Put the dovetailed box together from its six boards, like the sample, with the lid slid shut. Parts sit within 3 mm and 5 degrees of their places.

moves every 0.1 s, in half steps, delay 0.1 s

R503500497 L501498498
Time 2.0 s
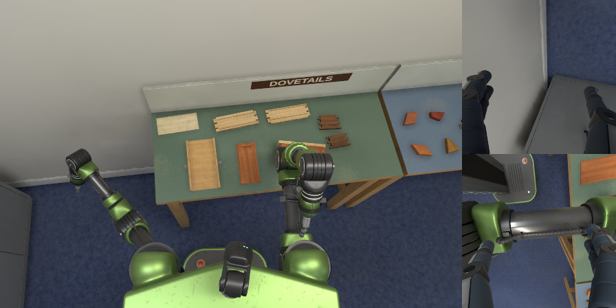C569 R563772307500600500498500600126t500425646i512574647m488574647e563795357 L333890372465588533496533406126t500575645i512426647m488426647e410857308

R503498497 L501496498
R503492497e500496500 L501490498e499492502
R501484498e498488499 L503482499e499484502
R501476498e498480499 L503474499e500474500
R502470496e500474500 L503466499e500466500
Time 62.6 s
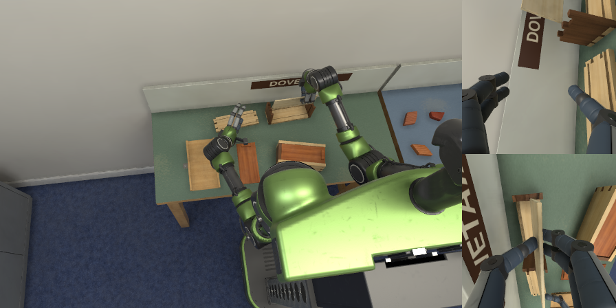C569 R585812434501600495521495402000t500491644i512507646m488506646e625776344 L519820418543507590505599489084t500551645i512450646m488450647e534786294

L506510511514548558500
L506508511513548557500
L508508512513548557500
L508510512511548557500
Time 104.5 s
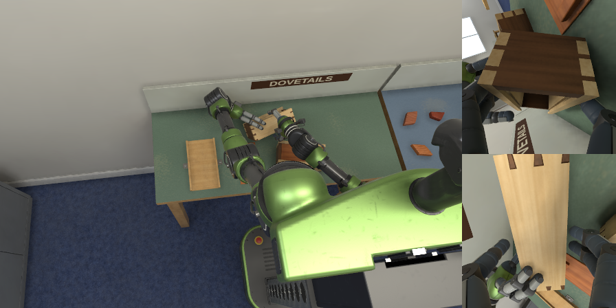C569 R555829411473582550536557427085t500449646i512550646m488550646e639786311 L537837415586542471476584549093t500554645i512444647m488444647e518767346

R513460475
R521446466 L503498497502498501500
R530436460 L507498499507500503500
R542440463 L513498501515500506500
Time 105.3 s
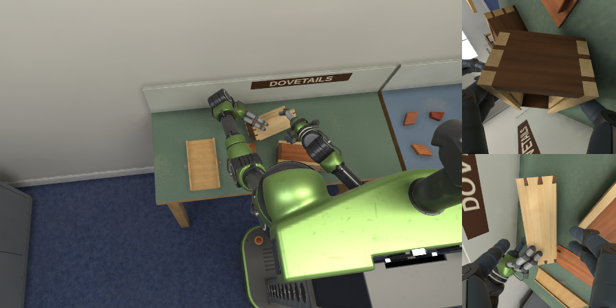C569 R566814403473582550536557427085t500449646i512550646m488550646e649786301 L540837416583550476472575560093t500553645i512443646m488443647e522773338

R527498503 L539502501545504521500
L535504500544504519500t500465496
R502498501 L531506498546504519500
L530508495546502519500
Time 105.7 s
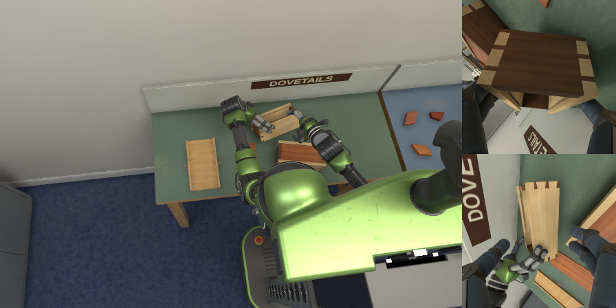C569 R572814403473582550536557427085t500449646i512550646m488550646e651786298 L546837417576564488466554577093t500553645i512443646m488443646e528780325

L531512494548502520500
L530514491548502520500
L524514490542502518500
L519514491535502515500
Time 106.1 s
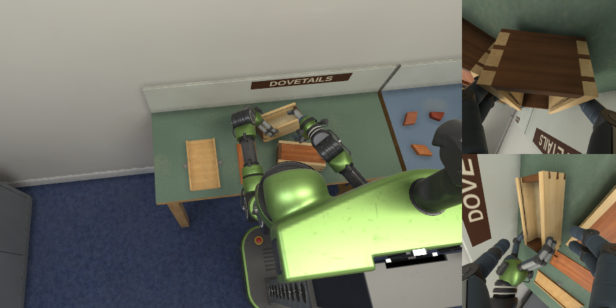C569 R572813404473582550536557427085t500449646i512550646m488550646e651786298 L551839417566575509463522590093t500553645i512443646m488443646e532784311

L513510495524502510500
L509506495515502506500
hold
Lt500473498i500524500m500524500
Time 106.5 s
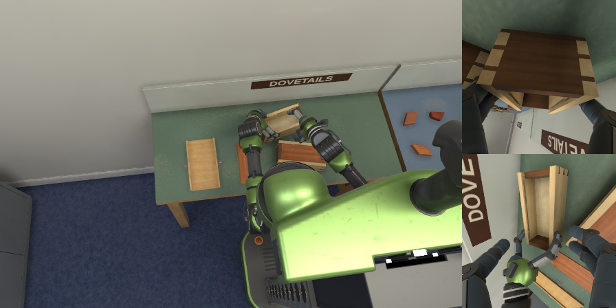C569 R572813404473582550536557427085t500449646i512550646m488550646e651786298 L553841416560577522463503593093t500553645i512443646m488443646e534786302

Lt500491501i500508501m500508501
Lt500501500i500499500m500499500
Lt500502500i500498500m500498500
Lt500502500i500497500m500497500
Lt500503500i500496500m500496500
Lt500508500i500494500m500494500
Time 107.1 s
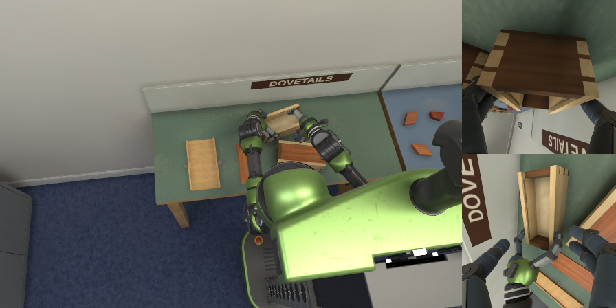C569 R572813404473582550536557427085t500449646i512550646m488550646e651786298 L553841416560577522463502593099t500557645i512441646m488440646e534786302

Li500497500m500497500
Lt500504500i500500501m500500501
Li500501500m500502500
Li500501500
hold
